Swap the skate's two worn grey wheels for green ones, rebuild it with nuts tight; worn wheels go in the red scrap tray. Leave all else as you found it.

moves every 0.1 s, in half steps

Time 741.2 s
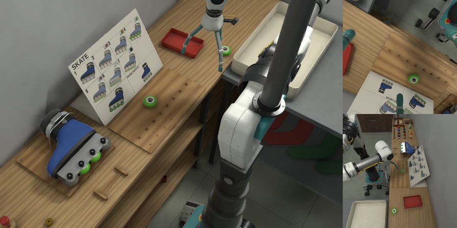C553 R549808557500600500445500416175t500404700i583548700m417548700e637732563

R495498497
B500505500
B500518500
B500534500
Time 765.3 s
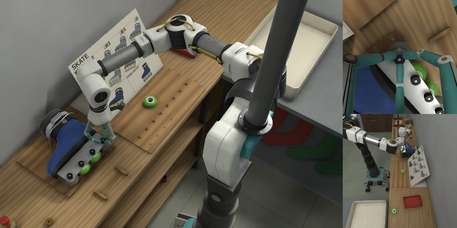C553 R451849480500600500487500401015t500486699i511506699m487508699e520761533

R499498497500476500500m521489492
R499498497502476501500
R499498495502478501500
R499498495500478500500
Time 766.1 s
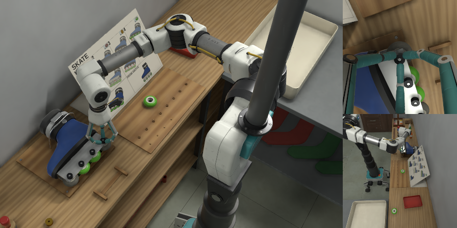C553 R451849480500600500515500401015t500486699i512506699m488508699e520760533

R500500496500478500500
R500500496500476500500i478492491m520488491
R500498496500476500500
R499498495500476500500e499492502
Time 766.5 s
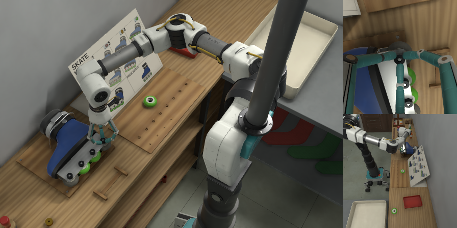C553 R451849480500600500529500404015t500486699i511506699m487508699e520760533

R499498495500478500500
R499498495500478500500
R499498495500476500500
R499498495502478501500
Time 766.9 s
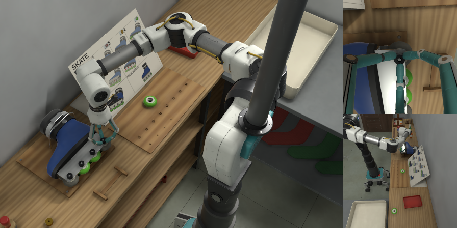C553 R451849480500600500542500409015t500486699i511507699m487508699e519759533

R499498495502484501500
hold
hold
hold
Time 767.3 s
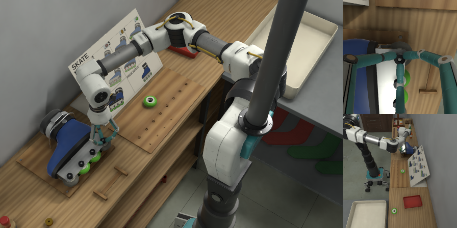C553 R451849480500600500548500412015t500486699i511507699m488508699e519759533

R499496495500454500500i480493492m519489492
R500494496500408500500t500513496i481494493m518490493
R499494495500374500500t501512496i483494493m517490493
R501496494500364500500t501511497i484494494m516491494
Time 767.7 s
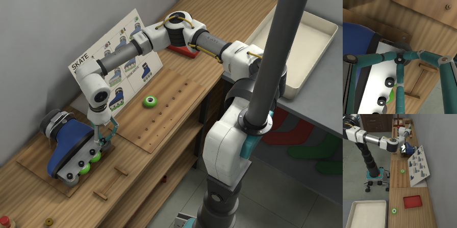C553 R451849480500600500580500439016t500486699i511507699m487508699e519757533

R501496494500362500500t501510497
R501496494500360500500i485494494m515491494
R501496494500360500500i485495495m515492494
R501496494500362500500
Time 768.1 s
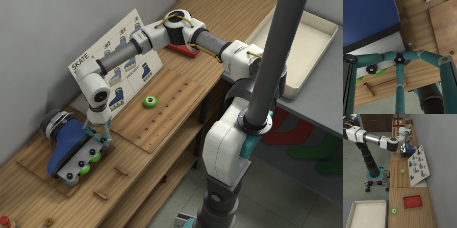C553 R450849480500600500598500518016t500486699i511507699m487508699e518756533

R501496494500362500500
R503496495500362500500t501509497
R503496495500362500500t501509497e499486502
R503496495500362500500
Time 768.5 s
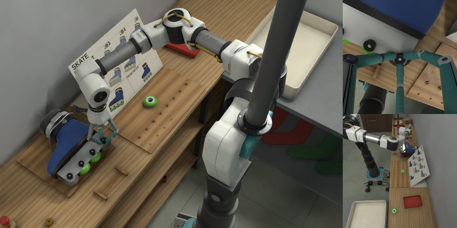C553 R450849480500600500554500584016t500486699i511508699m487508699e518754533

R503496495500362500500
R502496497500362500500
R504496498500362500500
R504496498500362500500
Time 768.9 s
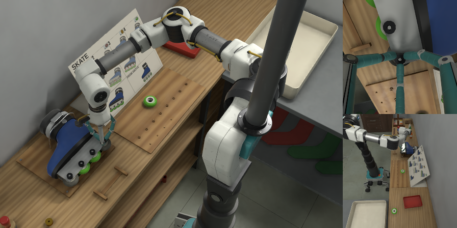C553 R450849479500600500474500597016t500486699i511508699m487508699e517752533

R504496498500362500500
R501496498500362500500t501509497i486493494m515493494
R501496498502362501500
R501496498502362501500t501506498i489495496m511494496
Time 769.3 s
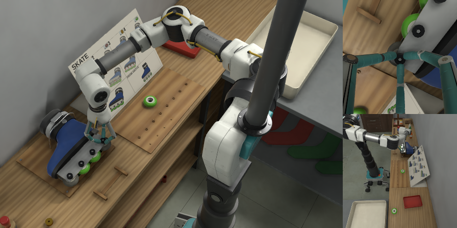C553 R450849479500600500411500546016t500486699i511507699m487509699e517752533

R501496498502362501500t500502499i496499499m504498499
R501496498500378500500t500499500i500501500m499500500
R501496498500458500500t500499500i501501500e497494498
R499496497500550500500t500499500i502501500m499501500
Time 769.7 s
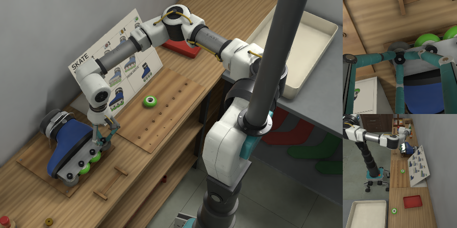C553 R451849479500600500402499480020t500484699i512509699m485509700e517751533

R499498497500618500500t500498500i502501500m499502500
R499498497500642500500t500498500i502501500
R501500498500648500500i503501500m498501500
R501498498500648500500t500499500
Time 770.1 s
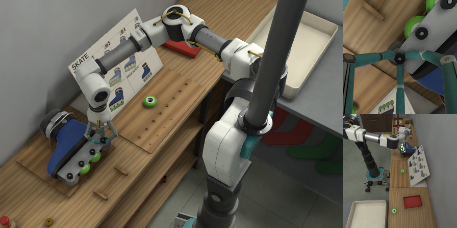C553 R450848479500600500415500553025t500482699i515510699m484511700e517751533

R502498497500648500500t500499501
R500498496500648500500m500499500e503504502
R502498497500648500500t500499500
R501498498500648500500
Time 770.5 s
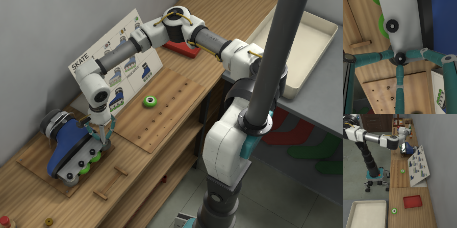C553 R451849479500600500488500599026t500481700i517511699m483510700e517752533

R501498498500648500500
R501498498500648500500
R499498497500648500500
R500498496500650500500
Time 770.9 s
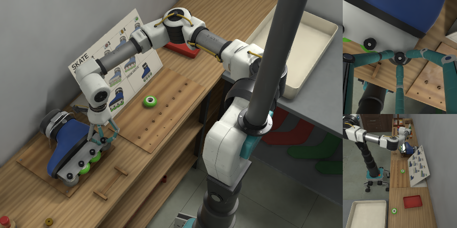C553 R451848480500600500569500572027t500480699i517511699m483510700e518754533

R500498496500650500500
R502498497500648500500e503506502
R499498497500648500500
R499498497500648500500
